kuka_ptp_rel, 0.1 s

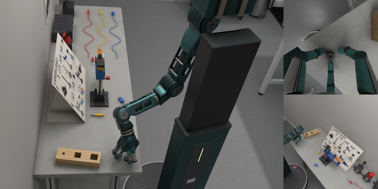R joints -100 9 70 40 -85 79, -48 318 16, 0 0 -100, 96 26 0, 44, tips 0 -29 152, 27 15 152, -27 16 152. Torso joints 825. Base. Camera -960 754 1360, 66 -33 -68, -35 -93 12

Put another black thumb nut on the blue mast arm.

PTP_REL {A1 0.00, A2 0.03, A3 -0.05, A4 0.00, A5 0.01, A6 -0.01}
GRIP(37.6)
